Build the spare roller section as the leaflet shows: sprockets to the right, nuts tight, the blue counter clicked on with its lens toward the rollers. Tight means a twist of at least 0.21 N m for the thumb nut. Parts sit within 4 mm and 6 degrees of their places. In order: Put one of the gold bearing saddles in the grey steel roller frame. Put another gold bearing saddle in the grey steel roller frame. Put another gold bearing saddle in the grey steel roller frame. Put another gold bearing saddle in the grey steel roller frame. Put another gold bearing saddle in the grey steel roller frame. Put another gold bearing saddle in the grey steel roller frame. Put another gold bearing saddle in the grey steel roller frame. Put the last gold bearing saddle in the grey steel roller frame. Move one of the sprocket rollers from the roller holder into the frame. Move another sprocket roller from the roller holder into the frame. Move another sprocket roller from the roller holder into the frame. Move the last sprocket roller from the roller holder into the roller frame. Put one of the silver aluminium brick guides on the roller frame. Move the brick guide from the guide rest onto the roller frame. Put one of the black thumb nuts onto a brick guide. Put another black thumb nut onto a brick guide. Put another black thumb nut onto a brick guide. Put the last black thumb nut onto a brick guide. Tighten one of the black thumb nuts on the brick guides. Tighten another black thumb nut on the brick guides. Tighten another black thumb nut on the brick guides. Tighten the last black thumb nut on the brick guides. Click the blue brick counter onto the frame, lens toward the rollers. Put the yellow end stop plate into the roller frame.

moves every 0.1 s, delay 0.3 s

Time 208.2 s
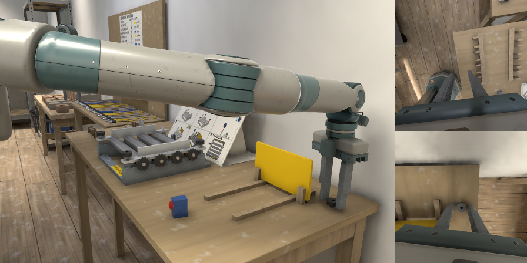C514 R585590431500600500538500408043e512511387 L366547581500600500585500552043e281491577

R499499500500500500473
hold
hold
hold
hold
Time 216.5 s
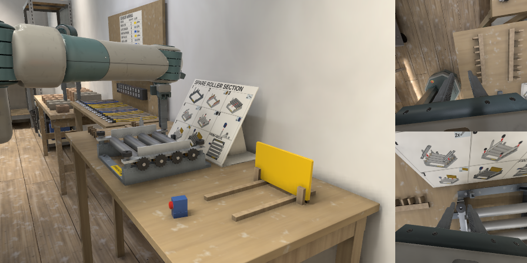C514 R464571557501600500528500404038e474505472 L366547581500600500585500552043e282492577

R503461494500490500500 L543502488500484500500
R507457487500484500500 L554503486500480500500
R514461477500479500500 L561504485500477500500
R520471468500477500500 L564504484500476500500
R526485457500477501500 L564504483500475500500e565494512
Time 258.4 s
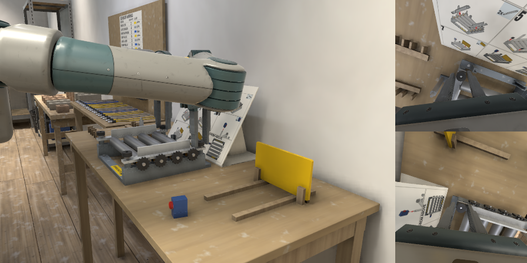C514 R501572498500600500425500434038e509513413 L465572557499600500588500452038e381499571

hold
hold
hold
L499499499500501500500
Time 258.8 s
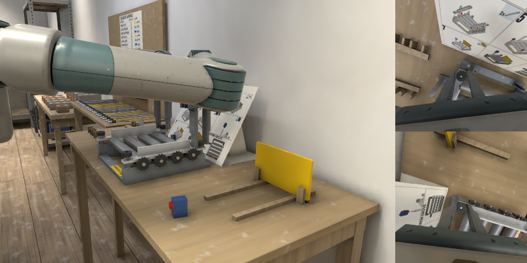C514 R501572498500600500425500434038e509513413 L465572557499600500588500453029e381499571

L499499499500508500500
L499499499500515500500
L499499500500522500500
L499499500500524499500
L499499500500525499500
L499499499500524499500
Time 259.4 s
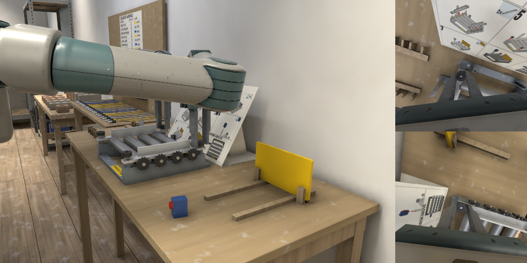C514 R501572498500600500425500434038e509513413 L465572557499600500584500445029e381499571

L499499499500517500500
hold
L499499500500504500500
hold
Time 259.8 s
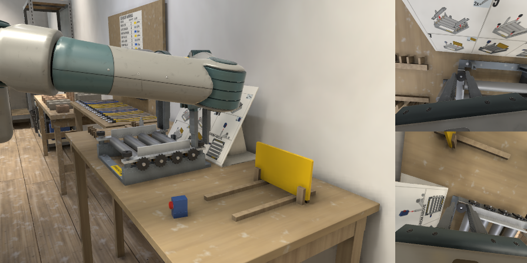C514 R501572498500600500425500434038e509513413 L465572557500600500565500424027e380499571

hold
hold
L499499500500501500511
hold
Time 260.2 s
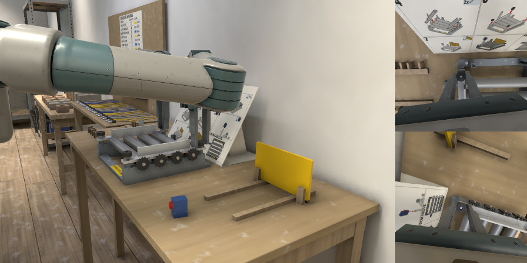C514 R501572498500600500425500434038e509513413 L465572557500600500562500421027e380499571

hold
hold
hold
hold
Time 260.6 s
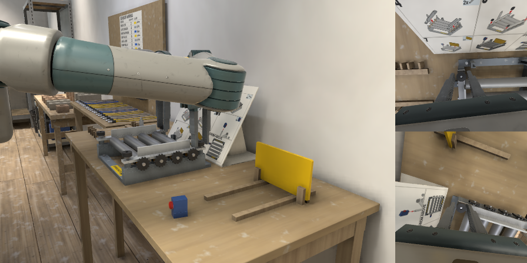C514 R501572498500600500425500434038e509513413 L465572558500600500561500421038e381499571

R499486499 L498487499501498500500
R499473499e501484505 L497475498501495500500
R498455500500498500500e502473504 L491464494500489500500
R497447498500496500500 L483463489500483500500
R489454493500490500500e502469501 L470472482500479500500
R479468488500484500500e502475496 L459484475500477500500
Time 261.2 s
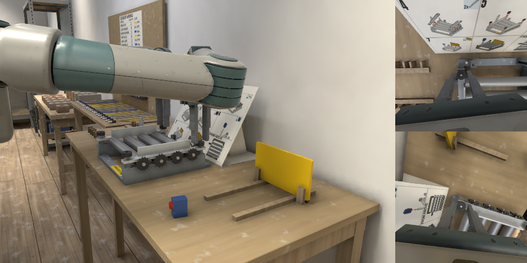C514 R501565498500600500425500434038e509509414 L464566557500600500565500424038e380496571

R468486480500479500500e503483489 L450494470500477500500
R460498476500477500500 L445500467499476500500
R456506472499476500500 L443504465499476501500
R454508471499476500500 L442504465499476501500e469501512
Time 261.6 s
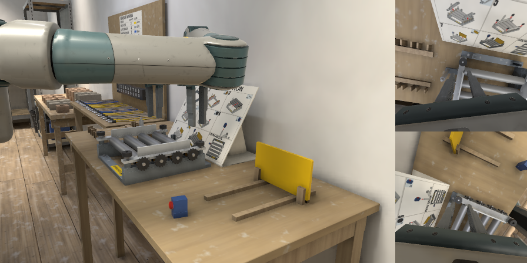C514 R496553495501600501436501423038e510500412 L453559550500600501581500442038e372491576

R453509471499476501500 L442504464499476501500e471498510
R453509471500476501500 L442505464499476501500
R453508471500477501500 L442505464499476501500
R454508471500476501500 L444504465499477501500
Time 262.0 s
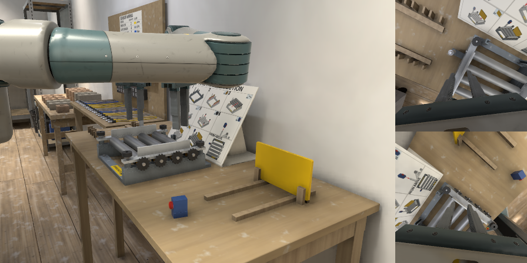C514 R482556486501600500459501409038e511501407 L435560539500600501594500466038e360491580

R453508471499477501500 L452503470499481501500
R454509471499476501500 L462503476499481501500
R454509471499477500500 L476502485499468500500
R456509472500477500500 L488501492500450500500e497500501
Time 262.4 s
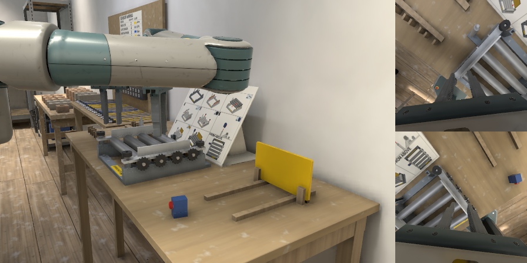C514 R467558477501600501484501401038e511504405 L417562528500600500600500491038e352491583

R461507475500481500500 L495500497500436500500e499497500
R469505480500481501500 L498500498500429501500e501495500
R480503487499468501500 L499499499499427500500
R490501494499450501500e498501504 L500499499499427500500
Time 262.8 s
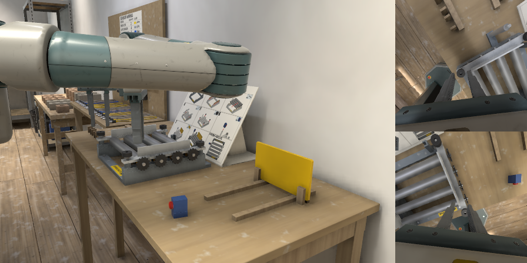C514 R453561468501600501509501400038e511506408 L411562525500600500593500536038e350491583

R496500498499436500500e500500501 L500499499500427500500
R498499499500429500500e499500500 L499500499500427500500
R499499499500427500500 L499499499500427500500
R499499499500427500500 L499499499500426500500
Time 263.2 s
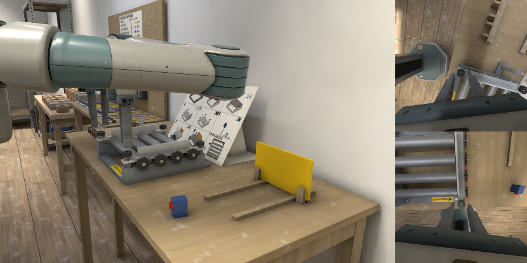C514 R448562465500600500553500415038e511507409 L411562525500600499537500593038e350490583

R500499499500427500500 L500499500500426500500e500499500
R499500499500427500500 L500499500500426500500
R499500499500427500500e500501499 L500499500500427500500e501496499
R499499499500427500500 L499499499500427500500
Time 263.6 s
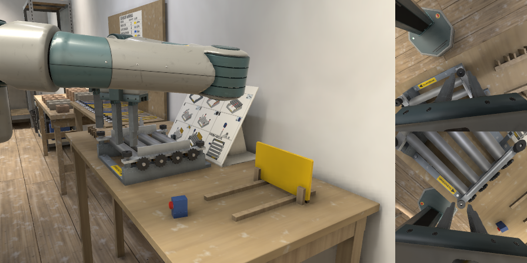C514 R448562465500600500598500481038e511507409 L411562525500600499457501590038e350490583

R499499499500427500500 L499499499500427500500
R499499499500427500500 L499499499500431500500e503497498
R499499499500427500500 L499499499500450500500
R500499500500427500500 L499499499500472500500
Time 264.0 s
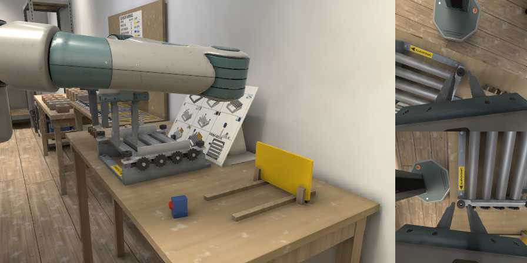C514 R448562465500600500586500550038e511507409 L411562525500600500408501539038e350489583

R500499500500427500500e500502500
R500500500500426500500
R499499499500426500500
R499499499500427499500
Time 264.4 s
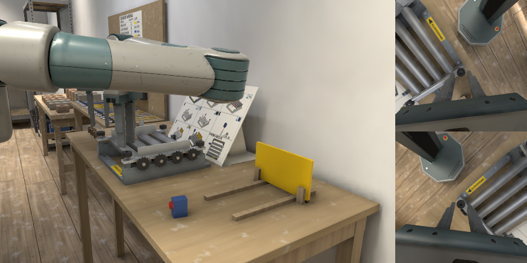C514 R448562465499600500522500598038e510508409 L411562525501600500401501487038e350488583

R499499499500427499500e500499502
R499500499500427499500
R500500499500427500500
R499499499500427500500
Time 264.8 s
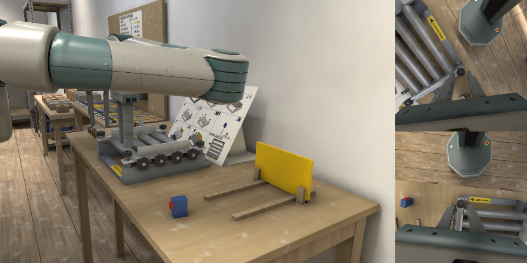C514 R448562465500600500443500582038e510509410 L411562525501600500401501486038e350488583

R500499499500427500500
R499499499500430500500e500500499
R499499500500449500500
hold
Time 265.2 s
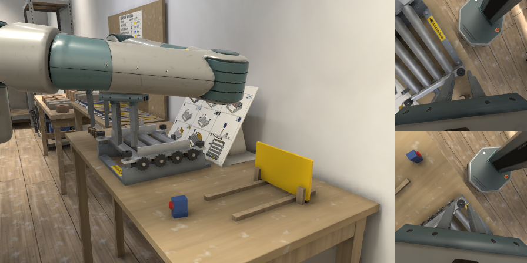C514 R448562465500600500400500505038e510510410 L411562525501600500401501486038e350488583

hold
hold
hold
hold
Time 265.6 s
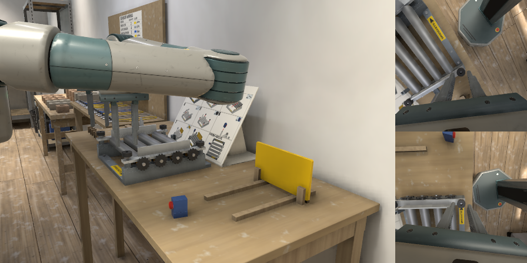C514 R448562465500600500408500461038e510509410 L411562525501600500401501486038e350488583

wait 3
R500504498500504499500 L500506499501496501500
R500509498500508499500 L500513498501494501500
R500515498500510500500 L500517498500494501500
R500517498500509500500 L500517498500496500500
R499515498 L500513499
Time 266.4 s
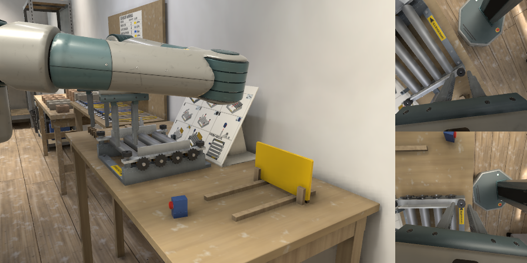C514 R448563465501600500407501464038e510510410 L411564525500600500401500483038e351489583

R499512499 L499510499
R499508499 L499506499
R499505499 L499504499
R499502499
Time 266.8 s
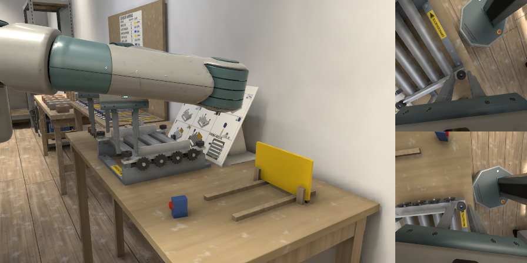C514 R448569465500600500404500471038e510514409 L412569524500600500402500479038e351492583

hold
hold
R499499500500500500482 L500499499500500500481
hold
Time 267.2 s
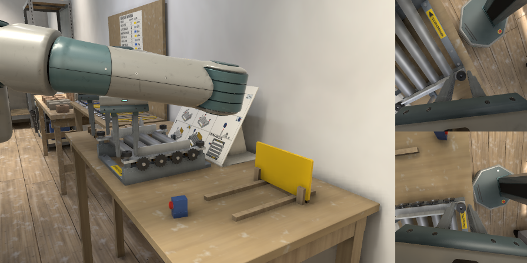C514 R448570465501600500404500472038e510515409 L412570524500600500402500479038e351493583

L500499499
hold
R499499500501512500500 L500499499500512500500
R499500500501533500500 L500499499500533500500e502498499
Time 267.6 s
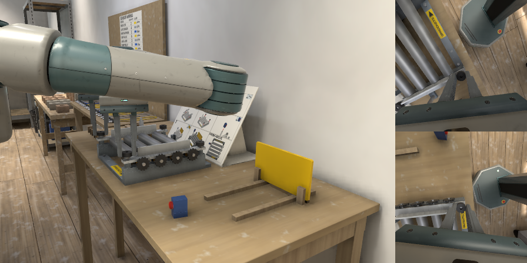C514 R448570465501600499404500472028e510515409 L411570524500600500402500479028e352493583

R499500500501554500500 L500499499500554500500
R499500500500566500500 L500499499500566500500
R500500500500571500490 L500499499500570500500e499499501
R500500500500572500500e501491500 L500499499500571500500
R500500499500572500500e503486497 L500499499500572500500
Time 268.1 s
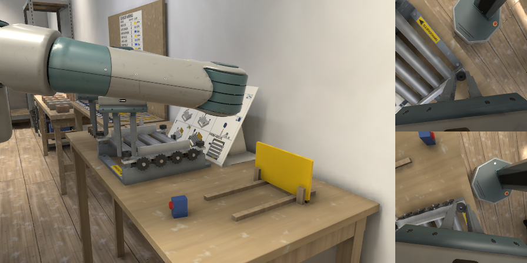C514 R448570465501600500400501508028e510516409 L411570524500600500401500516028e352493583

R500500499500572500500 L500499499500572500500
R500500499500572500500 L500499499500572500500
R500500499500572500500 L500499499500572500500e500500500
R500500499500572500500 L500499499500572500500
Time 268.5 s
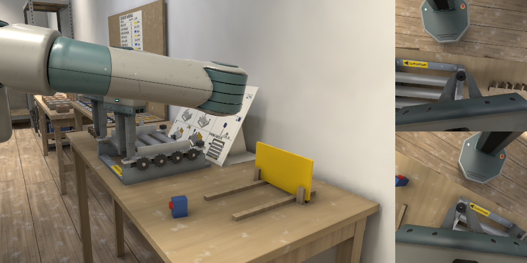C514 R448570465500600499436501577028e510513409 L411570524500600501443500582028e352492583

R500500499500572500500e500502498 L500499499500572500500e499497501
R500500499500572500500 L500499499500571500500
R500500499500572500500 L500499499500571500500
R500500499500572500500 L500499499500572500500e500500500
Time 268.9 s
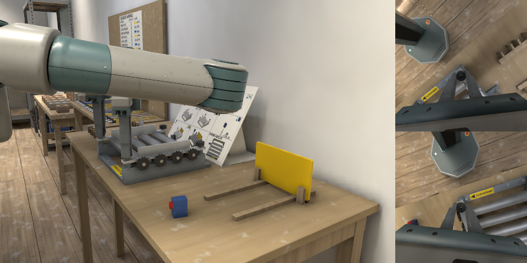C514 R448570465499600499512501599028e510514408 L412570524500600500520500598027e351492583

R500500499500572500500 L500499499500572500500
R500500498500572500500 L500499499500572500500e500498500
R500500498500572500500 L500500499500572500500
R500500498500572500500e499502500 L500500499500572500500
